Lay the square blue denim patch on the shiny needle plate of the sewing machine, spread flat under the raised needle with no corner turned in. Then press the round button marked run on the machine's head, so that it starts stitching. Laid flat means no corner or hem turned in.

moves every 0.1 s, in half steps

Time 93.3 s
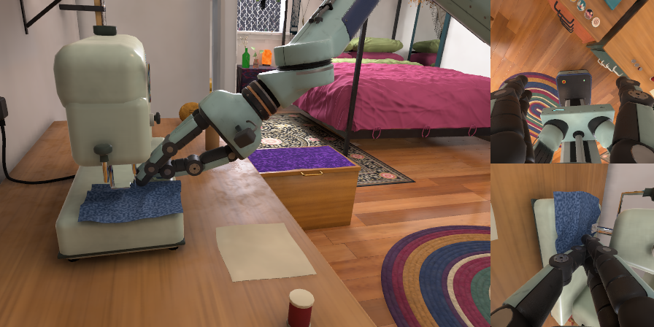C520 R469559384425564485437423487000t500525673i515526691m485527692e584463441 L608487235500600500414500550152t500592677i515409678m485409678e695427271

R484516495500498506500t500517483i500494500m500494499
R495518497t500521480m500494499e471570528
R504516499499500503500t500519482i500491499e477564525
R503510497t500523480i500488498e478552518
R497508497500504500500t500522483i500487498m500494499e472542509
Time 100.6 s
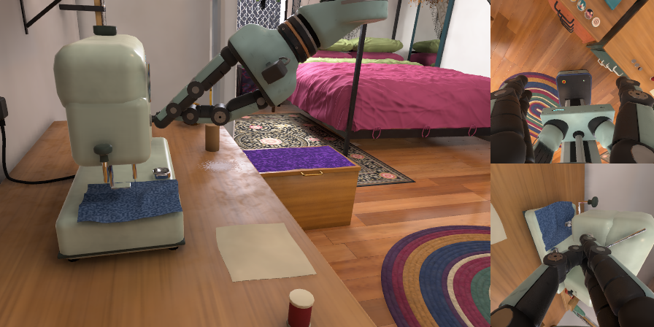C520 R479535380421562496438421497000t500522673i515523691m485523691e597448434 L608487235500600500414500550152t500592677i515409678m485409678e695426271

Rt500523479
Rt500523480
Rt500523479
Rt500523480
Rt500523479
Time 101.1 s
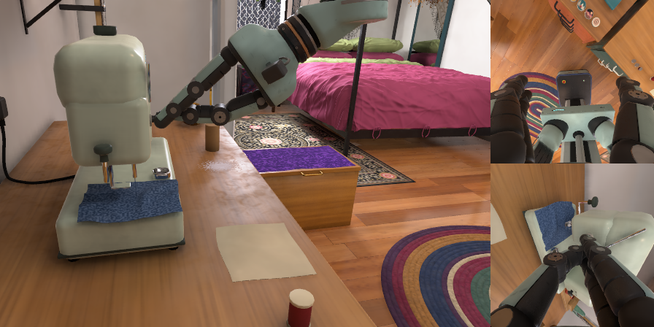C520 R479535380421562496438421497000t500522673i515523691m485523691e597448434 L608487235500600500414500550152t500592677i515409678m485409678e695426271

Rt500523480
Rt500523479
Rt500523480
Rt500523479
Rt500523480
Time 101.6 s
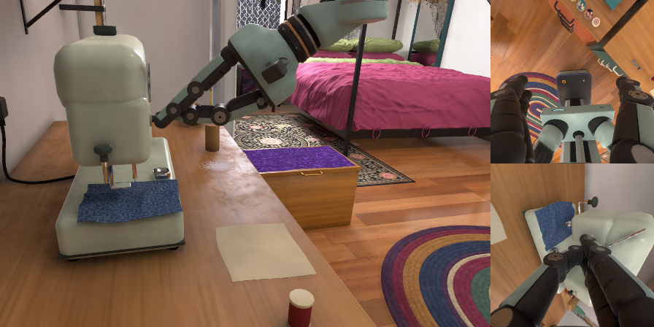C520 R479535380421562496438421497000t500522673i515523691m485523691e597448434 L608487235500600500414500550152t500592677i515409678m485409678e695426271

Rt500523479
Rt500523480
Rt500523479
Rt500523480
Rt500523479
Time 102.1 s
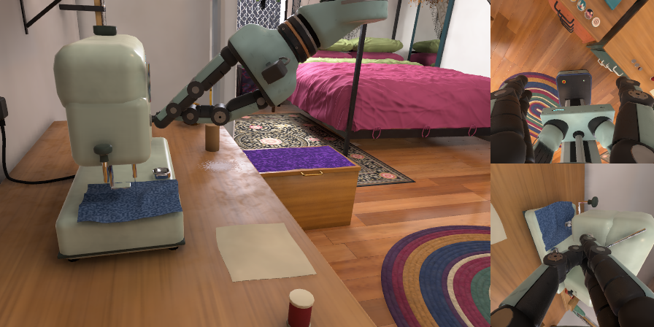C520 R479535380421562496438421497000t500522673i515523691m485523691e597448434 L608487235500600500414500550152t500592677i515409678m485409678e695426271

Rt500523480
Rt500523479
Rt500523480
Rt500523479
Rt500523480
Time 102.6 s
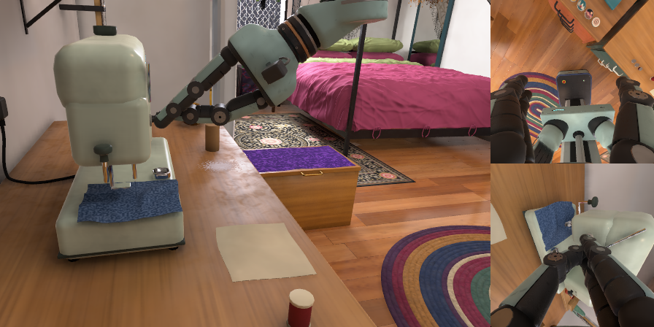C520 R479535380421562496438421497000t500522673i515523691m485523691e597448434 L608487235500600500414500550152t500592677i515409678m485409678e695426271

Rt500523479
Rt500523480
Rt500523479
Rt500523480
Rt500523479
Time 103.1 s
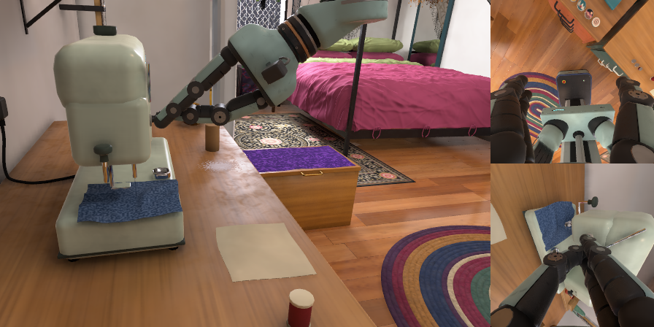C520 R479535380421562496438421497000t500522673i515523691m485523691e597448434 L608487235500600500414500550152t500592677i515409678m485409678e695426271

Rt500523480
Rt500523479
Rt500523480
Rt500523479
Rt500523480
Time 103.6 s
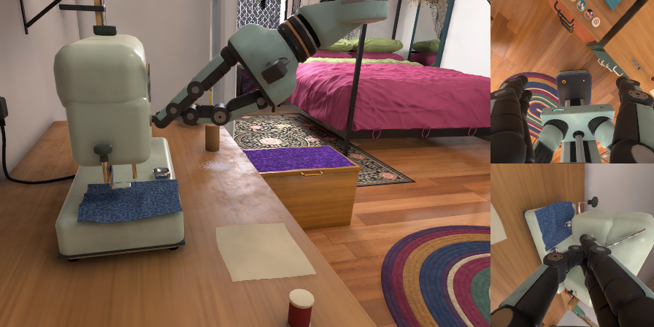C520 R479535380421562496438421497000t500522673i515523691m485523691e597448434 L608487235500600500414500550152t500592677i515409678m485409678e695426271

Rt500523479
Rt500523480
Rt500523479
Rt500523480
R506498498t500523479
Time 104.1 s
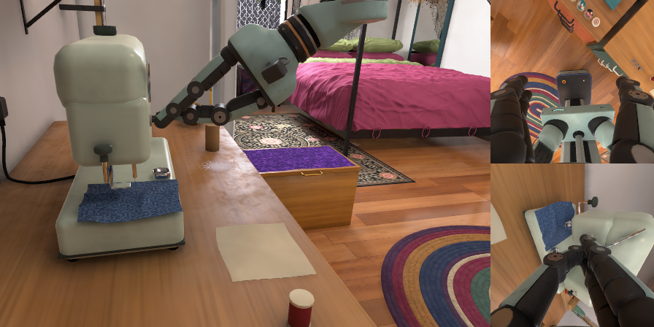C520 R479535380421562496438421497000t500522673i515523691m485523691e597448434 L608487235500600500414500550152t500592677i515409678m485409678e695426271

R525498505t500523480
R548496512499500498500t500523479
R568492515499500492500t500523480
R575490517499500485500t500523479
R573488518500500481500t500523480
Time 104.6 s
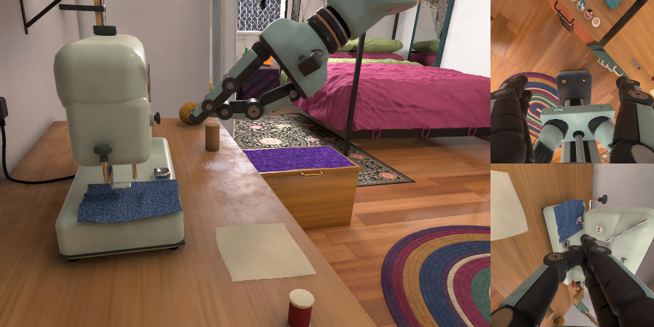C520 R493533384426567497433426497000t500522673i515525691m485523691e610446434 L608488235500600500414500550152t500592677i515409678m485409678e695426271

R566488516500500481500t500523479e539482483
R554488512501500483500t500523480e520490491
R542492507499500485500t500523479e503494495
R526496502499500490500t500523480
Rt500523479
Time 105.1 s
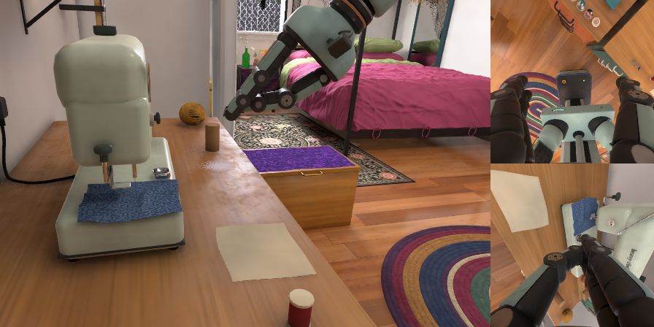C520 R504531388434575497425434496000t500522673i515525691m485523691e624443432 L608487235500600500414500550152t500592677i515409678m485409678e695426271

Rt500523480
Rt500523479
Rt500523480
Rt500523479
R504500494t500523480
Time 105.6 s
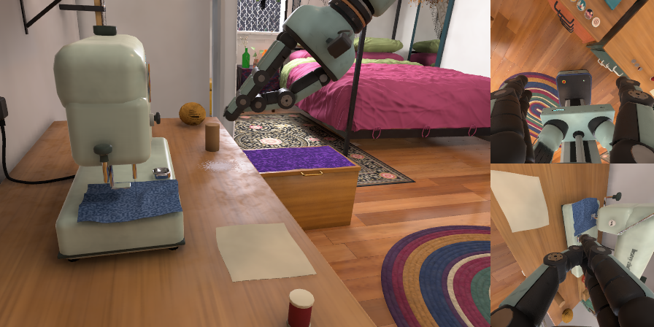C520 R504532388434575497425434496000t500522673i515525691m485523691e624443432 L608488235500600500414500550152t500592677i515409678m485409678e695426271

Rt500523479
Rt500523480
Rt500523479
Rt500523480
Rt500523479
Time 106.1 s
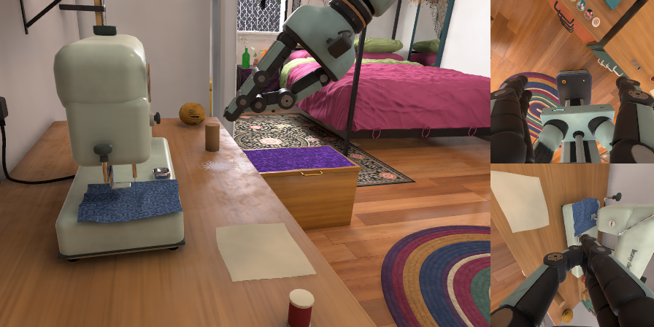C520 R504532387434575497425434496000t500522673i515525691m485523691e624443432 L608487235500600500414500550152t500592677i515409678m485409678e695426271

Rt500523480
Rt500523479
Rt500523480
Rt500523479
Rt500523480
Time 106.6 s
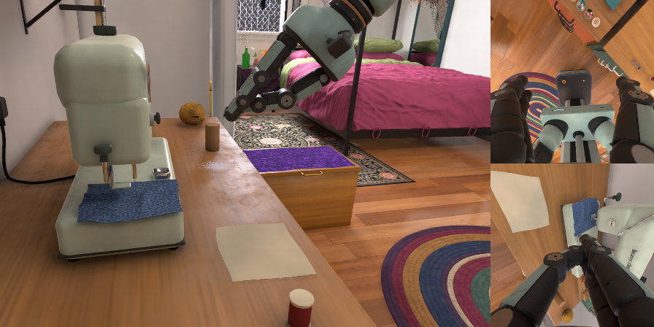C520 R504532387434575497425434496000t500522673i515525691m485523691e624443432 L608487235500600500414500550152t500592677i515409678m485409678e695426271

Rt500523479
Rt500523480
Rt500523479
Rt500523480
Rt500523479
